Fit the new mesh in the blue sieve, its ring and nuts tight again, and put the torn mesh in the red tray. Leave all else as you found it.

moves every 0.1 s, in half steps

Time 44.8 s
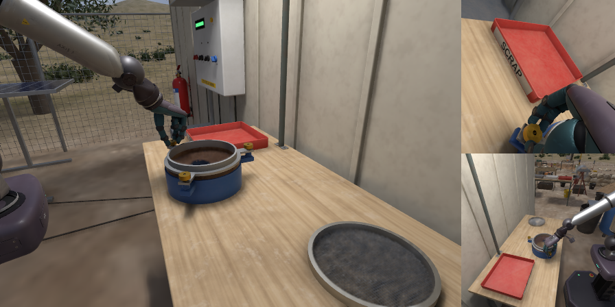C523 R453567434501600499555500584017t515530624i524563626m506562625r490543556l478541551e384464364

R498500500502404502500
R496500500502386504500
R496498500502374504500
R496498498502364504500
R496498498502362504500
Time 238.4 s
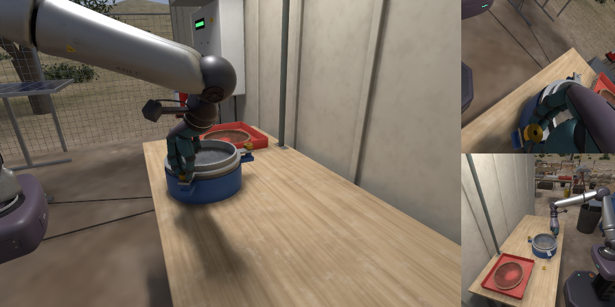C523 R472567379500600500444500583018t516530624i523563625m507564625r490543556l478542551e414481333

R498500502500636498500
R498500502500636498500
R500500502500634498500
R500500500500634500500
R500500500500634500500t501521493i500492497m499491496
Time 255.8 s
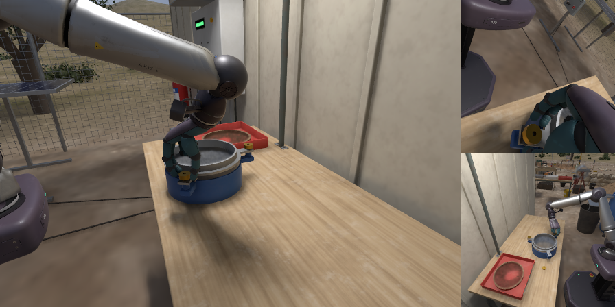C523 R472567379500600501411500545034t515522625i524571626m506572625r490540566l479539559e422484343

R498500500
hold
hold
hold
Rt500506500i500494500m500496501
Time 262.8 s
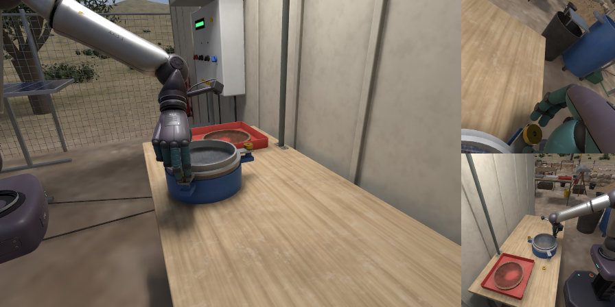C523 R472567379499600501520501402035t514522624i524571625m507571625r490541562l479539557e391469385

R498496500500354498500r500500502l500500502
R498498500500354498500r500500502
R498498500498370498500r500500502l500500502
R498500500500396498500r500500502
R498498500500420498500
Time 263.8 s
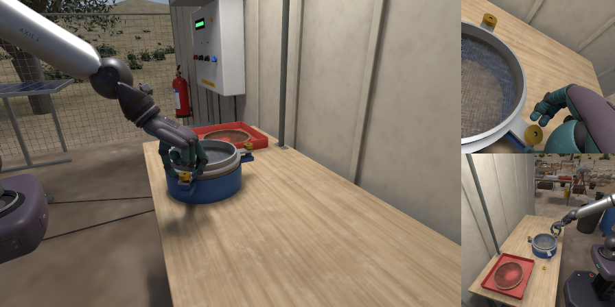C523 R472567379499600500600501503035t514522624i524571625m507571625r490541566l478539560e374463364

R500498498500450498500
R500498500500450498500e511502481
R500500500502448500500
R500500500502438500500
R500498500502422500500
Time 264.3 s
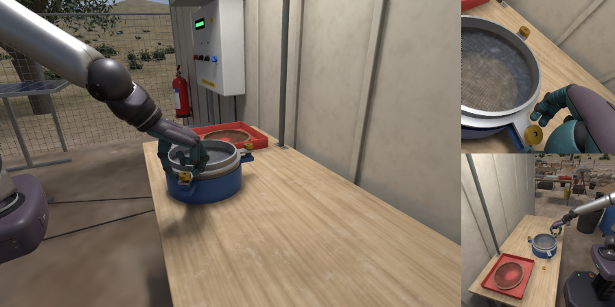C523 R472567379499600499592501539035t514522624i524571625m507571625r490541566l478539560e377463361

R500496500502410498500e550508462
R502496500502394498500
R502498498502378498500
R500500498502364500500
R498502496500356500500
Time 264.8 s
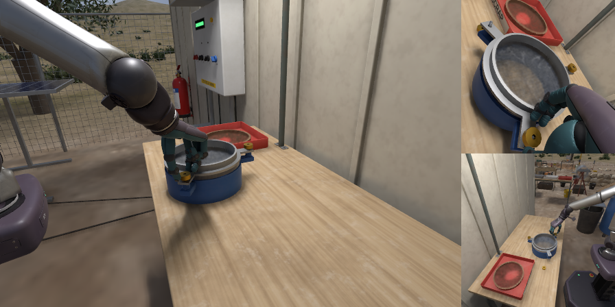C523 R472567380500600500539500592035t514522624i524571625m507571625r490541566l478539560e391466351

R498502496500354500500
R498504496500354500500
R498504498500356500500
R498504498498356502500
R498504498498362500500
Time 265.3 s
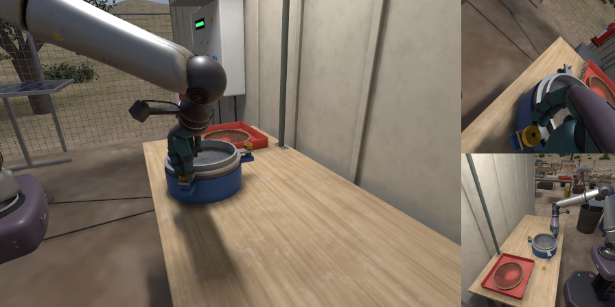C523 R472567379501600501441500581035t514522624i524571625m507571625r490541566l478539560e414477344

R500504498498372500500
R500502498498404500500
hold
hold
R498500500498494500500
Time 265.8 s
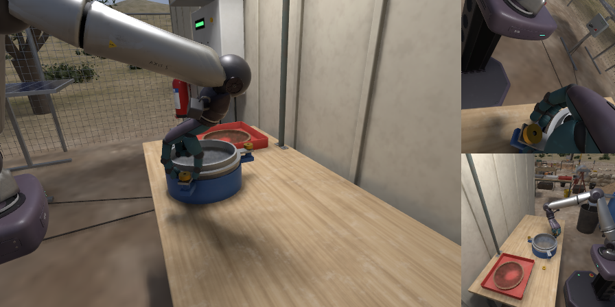C523 R472568379500600500405500531035t514522624i524571625m507571625r490541566l478539560e423483347

hold
hold
Rt501504500i500495500m500496500
hold
Ri500495500m500496500
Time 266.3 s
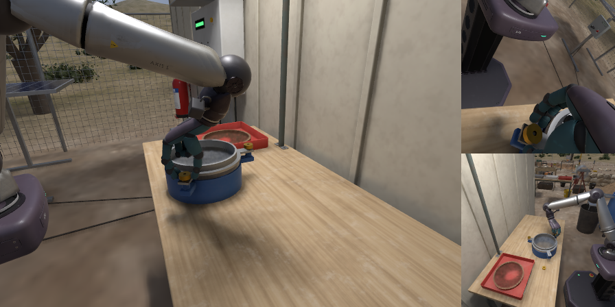C523 R472568379500600500405500530029t515524624i524568625m507568625r490541566l478539560e423484347

R498498500t500503500i500495500m500496500
Rt500503500i500495500m500496500
Rt500503500i500495500m500496500
Rt500499500i500499499m500496500
Ri500500499m500495500
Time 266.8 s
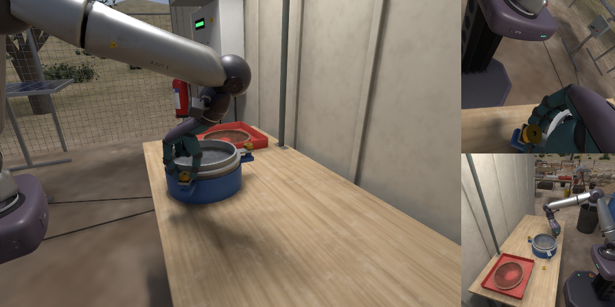C523 R472568379500600500405500530022t515526624i524564625m507563625r490541566l478539560e423484347

Rt500506499i499495499m500498499
Rt501514497i499491498m499495497r500500497l501501498
Rt501519495i498489497m499493496
Rt501514496i499491497m499494497r500500497l501501497
R498500500500510500500t501514496m500493497r500500497
R498500500500542500500m500493498r500500497l500500498
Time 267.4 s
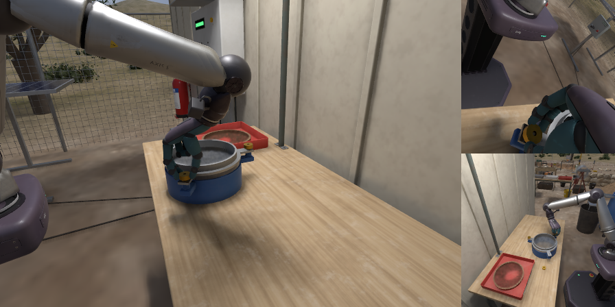C523 R472568379500600500405500531019t515528624i524562625m506562625r490541563l479540557e423483347

R498498500500580500500r500500497l500500498
R498498500500612500500i498491498m500494498r500500497l500500498
R498498500500630500500t502515496m500493497l500501498
R498498500500638500500t503516496r500501497l500501498
R498498500500640498500t503517495i498491497l500501498
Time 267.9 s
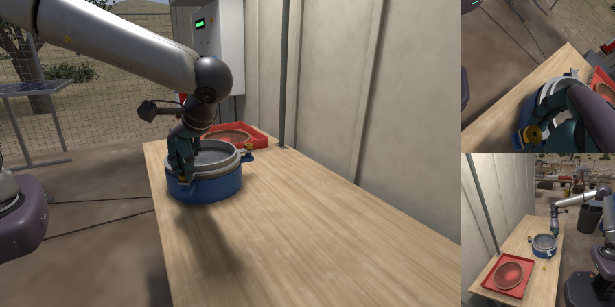C523 R472568379500600499451500587019t514528624i524561626m507562625r490541559l478541553e412476344

R498498500500640498500t504519495i498490497m499492497l500501498
R498498500500640498500t504521493i498490496m499491496r500501498l500501498
R498500500500640498500t504522493
R498500500500636498500r499501499
R498498500500626498500r499501500
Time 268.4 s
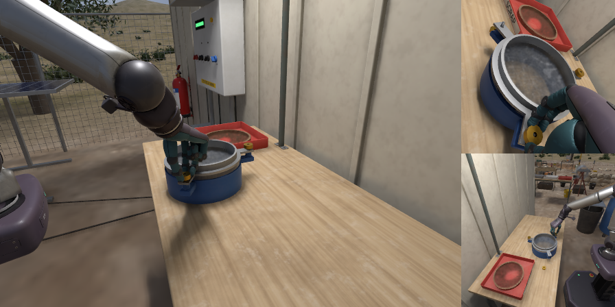C523 R472568379499600500547501588018t514528624i524560625m506562625r490542556l478542551e390466352

R498498500500614498500
R498500500500598498500
R498498502500576498500
R498498502500560498500t505520493i497489496
R498498502498550500500
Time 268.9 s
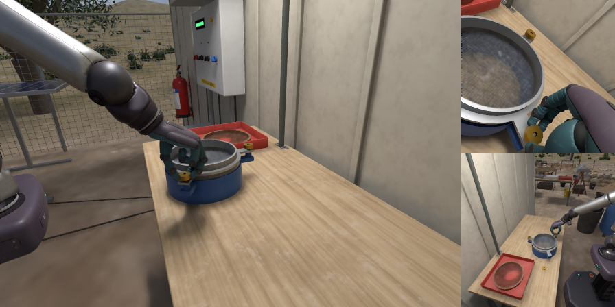C523 R472568379500600500592500538018t514529624i524561625m506563625r490543556l478542551e378463360

R498500502498548500500
R498498502498546500500e487498523
R498498502498546500500
R498498502498548500500
R498498502498550500500
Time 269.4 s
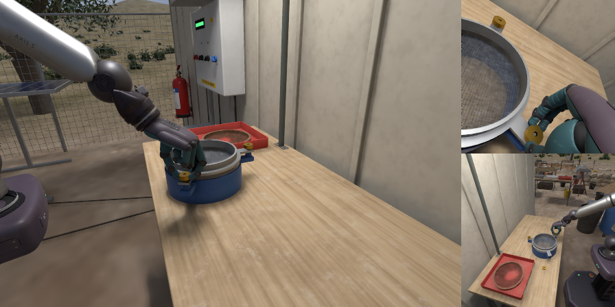C523 R472568379500600501600500505018t514529623i523561625m506563625r490543556l478542551e375463364

R498498500498550500500e501502522
R498498500498550500500
R498498502498554500500
R500498500498574500500
R500498500496598500500e535510558
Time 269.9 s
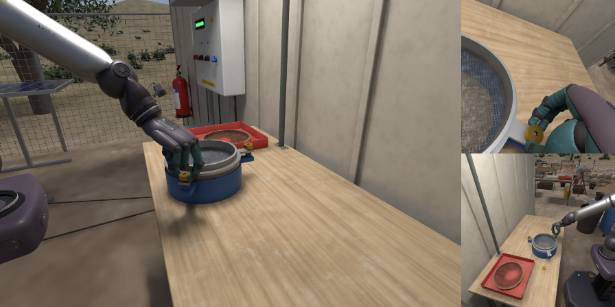C523 R472568379500600502594500466018t515530623i523562625m506563625r490543556l478542551e376463368

R500498500496618500500
R500498502496630500500
R500498502498636502500
R498498502498640502500
R498498502498640502500
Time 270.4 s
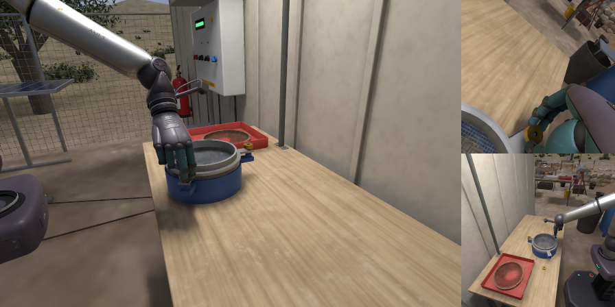C523 R472568379501600501531501405018t515529623i523562625m506563625r490543556l478542551e388468385

R498498502498640502500
R498498502498632502500
R498498502500620502500
R498498502500602502500t505519495i498487496
R498498502502584502500
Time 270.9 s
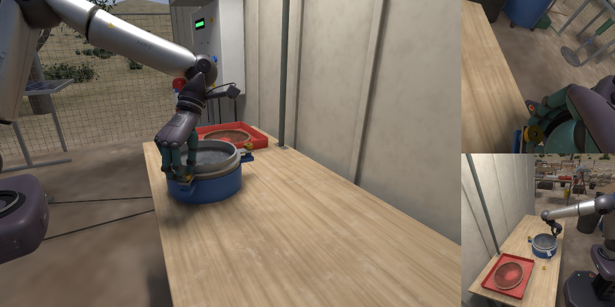C523 R472568379501600499443500418018t513530623i524561625m506564625r490543556l478542551e405479397

R498498502502558502500
Rt509518494m499489496
hold
hold
hold
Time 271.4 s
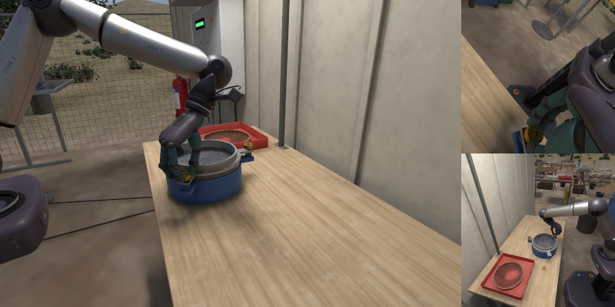C523 R472568379500600500424500435016t512531623i525561626m506563625r490543556l478542551e410482398

R496498502500502500500t506511497i498492497m500493497
Rt501502500i500499500m500499500
R496498502500504500500t500498500i500502500m500502500
R496494502t500496500i499504500m500504500
R496478502t500492500i499510500m500508500r500499501l500499501
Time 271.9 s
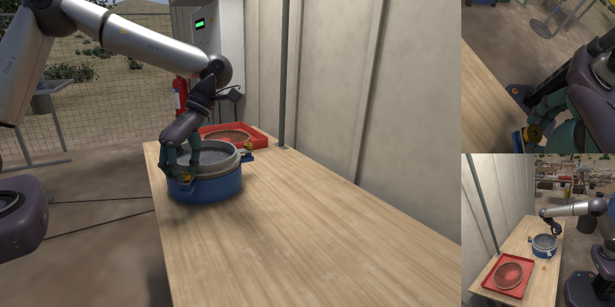C523 R472568379500600500423500436022t512528624i526564626m506565625r490543556l478542551e411483398

R498462500t502492500i498510499r500498504
R498458504500488500500t502496501m500504500r500499504l500499504
R496466510500474500500t503499501i499502500r500499507l501498506
R491478528500442500500i500499500
R486488541500414500500m501500500r500499505l500500503
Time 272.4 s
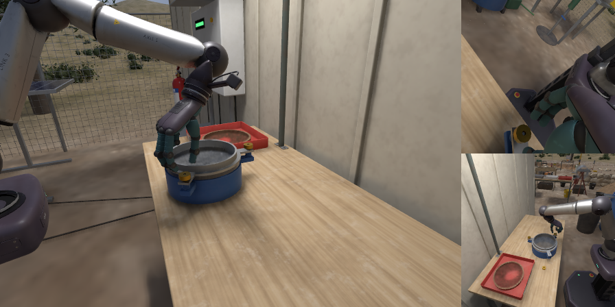C523 R472561381500600500432500427036t514522625i524573625m506572625r490541563l478539557e406479397

R483492555500390500500i500499500r500500502l500500502
R481494561500376500500r500500502
R481496563500370500500l501499502
R481496563500368500500
R481498565500370500500
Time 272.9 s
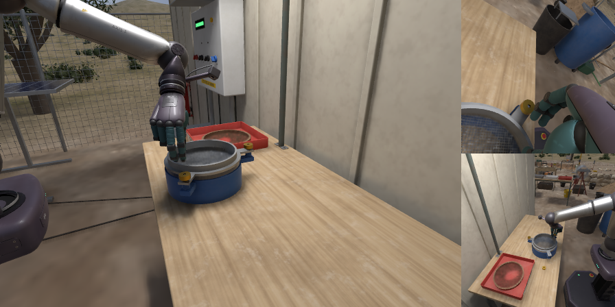C523 R468560394500600500511500401035t515522625i524572625m507572625r490540566l479539559e388470391

R483496565500370500500
R481496565500370500500
R481496563500368500500
R479498563502368500500
R481496563502372500500
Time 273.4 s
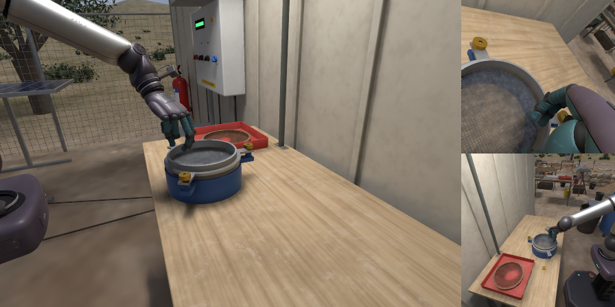C523 R464560408499600499587500451035t515522625i524572625m507572625r490540566l479539560e376464375

R483496555502384498500
R486496549502396498500
R486498543502406500500
R488498539502416500500
R492496536502422500500
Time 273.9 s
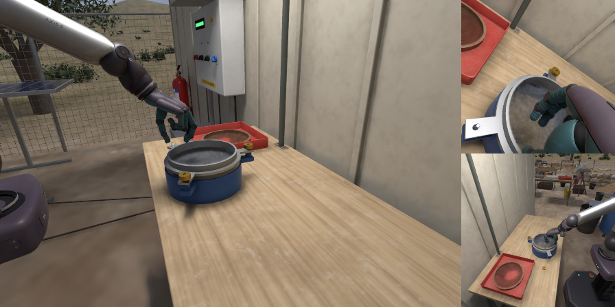C523 R461559419499600499597501525035t515522625i524572625m507572625r490540566l479539560e372463366

R492496534502428500500
R492496532500428500500e520500497
R492498534500426500500e530502498
R492496536502422498500e540502494
R490496540502416500500e550504497
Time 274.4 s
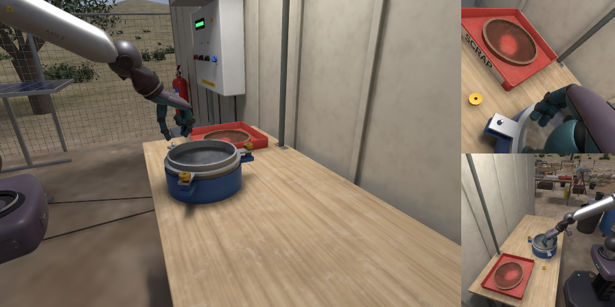C523 R459559426500600499572501570035t515522625i524572625m507572625r490540566l479539560e376463366

R488496547502404500500
R483496555502388500500
R483496561502374500500
R481498563502368500500
R481506563502366502500
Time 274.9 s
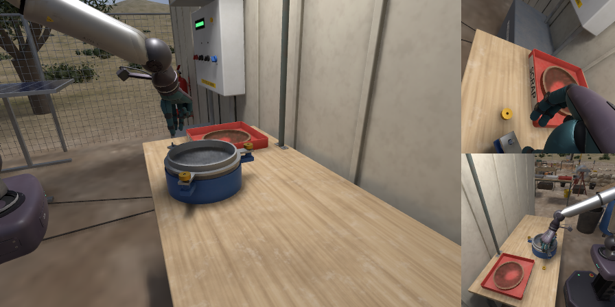C523 R456558437501600499501501600035t515522625i524572625m507572625r490540566l479539560e393467368

R481516563502368502500
R483536559502374502500
R483556555500384502500
R486582543500406500500
R488600533500428500500
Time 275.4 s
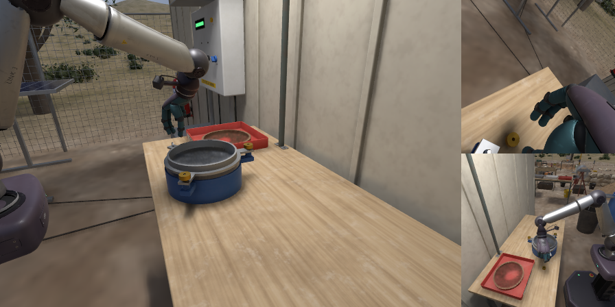C523 R453567450500600500424500565035t515522625i524572625m507572625r490540566l479539560e419480378

R493598518500456500500
R496584508
R498552502
hold
hold
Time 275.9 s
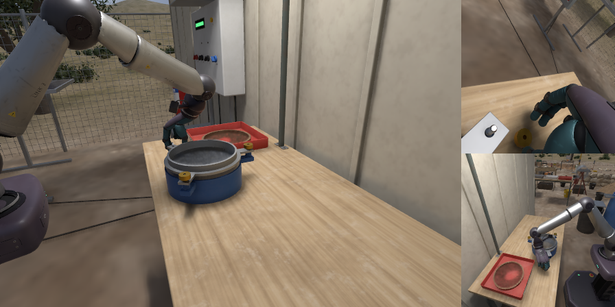C523 R452582453500600500413500549035t515522625i524572625m507572625r490540566l479539560e427489384

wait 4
R500498498
hold
hold
R500512496502498500500
R500526494
R500534494
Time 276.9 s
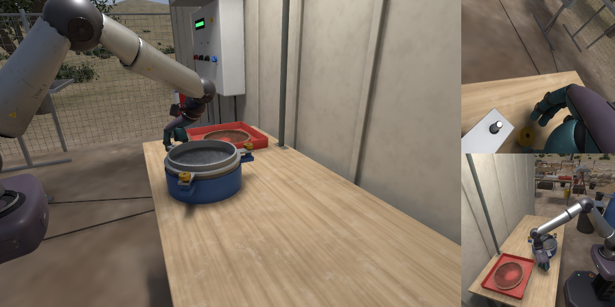C523 R452585452500600500413500549035t515522625i524572625m507572625r490540566l479539560e428490384

R498532496
R498520498
hold
hold
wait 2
Rt500506500i500495500m500495500
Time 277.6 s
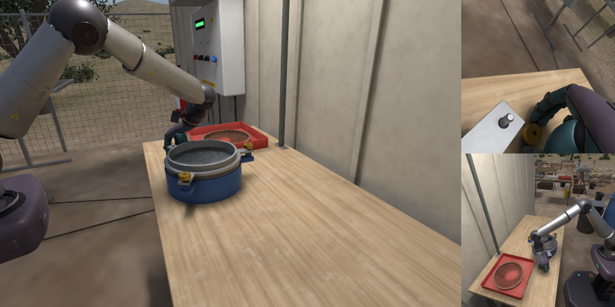C523 R452588452500600500413500548035t515522625i524572625m507572625r490540566l479539560e430492384

hold
Rt500506500i500495500m500494500
Rt500505500i500495500m500494500
Rt500505500i500495500m500494500
Rt500502500i500494500m500494500
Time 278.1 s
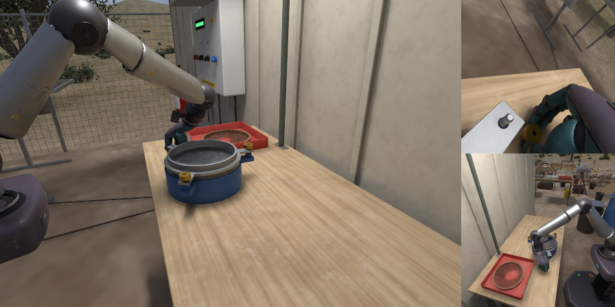C523 R452588452500600500413500548021t515528625i524565626m507564626r490540566l479539560e430492384

Rt500506498i499498499m499498498r500500499
Rt501514495i499495498m499495497r500500497l500501498
Rt502523492i498492497m499492496l501500497
Ri499490497m500491496r500500497l501500497
R498486498i498489496m500490496r500500497l501501497
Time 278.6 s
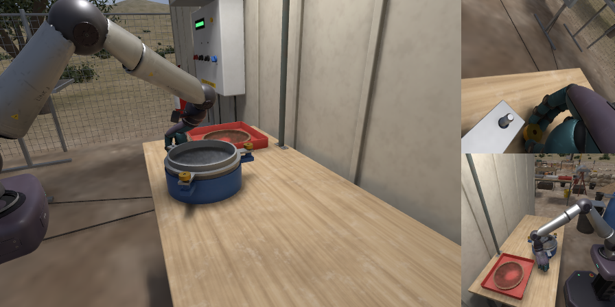C523 R452588452500600500413500548018t515531624i524565625m506563625r490540563l479539557e430492384

R498464498r500500497l501500498
R500436496500498500500r500500497l500500498
R500414494500496500500i499489497r500500497l500500498
R501402484500482500500
R504400468500462500500r500501497l500501498
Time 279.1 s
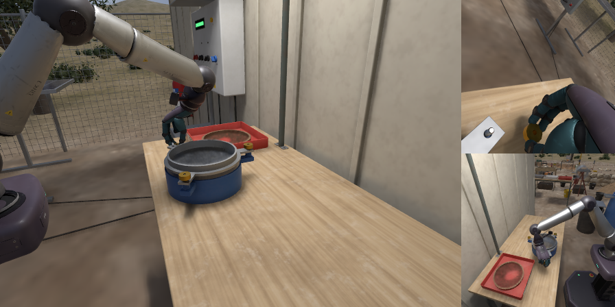C523 R452574451500600501410500544018t515531624i524564625m506563625r490540559l479540553e426487382

R507404446500436500500e488490499
R510412424498412500500
R508426418498404500500r500501499l500501499
R508446426498414500500
R505470446498438502500
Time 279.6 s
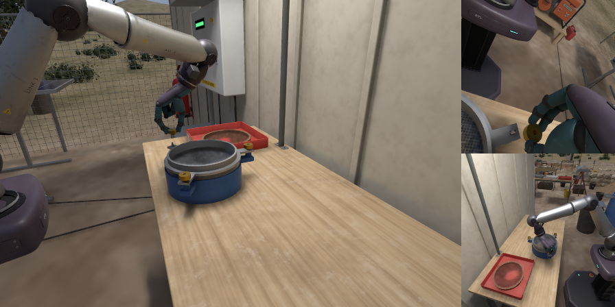C523 R454559438501600501400501492018t515531624i524564625m506563625r490542557l478541552e424485381

R504496468498464502500r500501499
R501510484
R500512494500494500500
hold
hold
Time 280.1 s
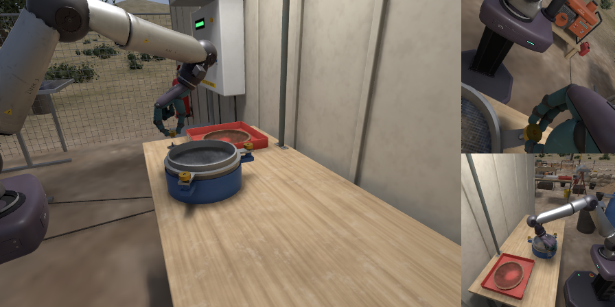C523 R454559434500600500403500476018t515531624i524564625m506563625r490542556l478541551e424486381

hold
R496506498
R494512496
R494520496
R496522496
R498524498
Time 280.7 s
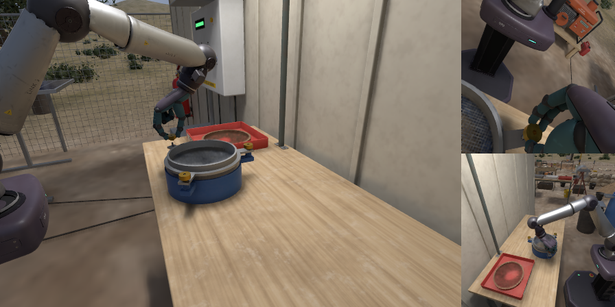C523 R454563434500600500403500476018t515531624i524564625m506563625r490542556l478541551e424486381

R498520498
R498512498
hold
hold
hold
R500506498
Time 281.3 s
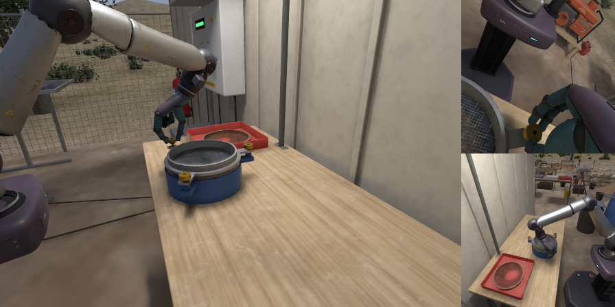C523 R454565434500600500403500476018t515531624i524564625m506563625r490542556l478541551e425486381

R500512498
R500514498
R498508498500506500500
R498502498500534500500
R500500498500568500500
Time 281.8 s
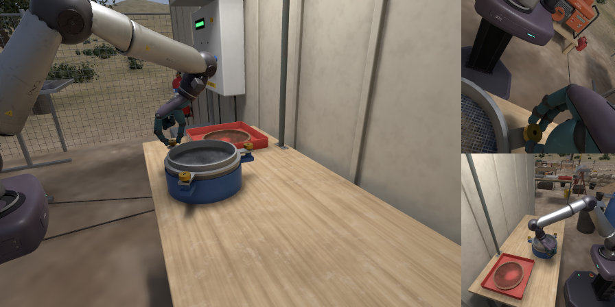C523 R454567434500600500401500486017t514531624i524564625m506563625r490542556l478541551e425487381

R500500498500602500500t504520493i498489496r499501499
R498500498500622500500
R498500498500632500500
R498500498500634500500
R498500500500634498500
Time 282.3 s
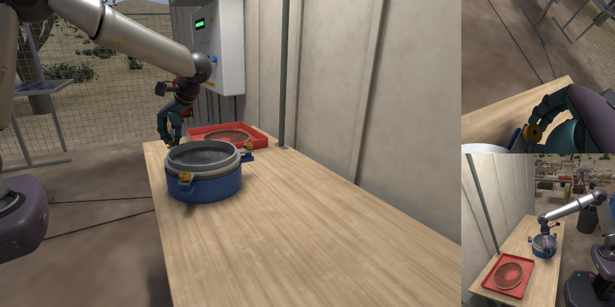C523 R454567434500600499425500566018t515530624i524563625m506562625r489543556l478542551e417478371

R498498500500634498500
R498498500502636498500
R498500500502636498500i498490497m500493497
R498500500502636498500
R498500500500630498500
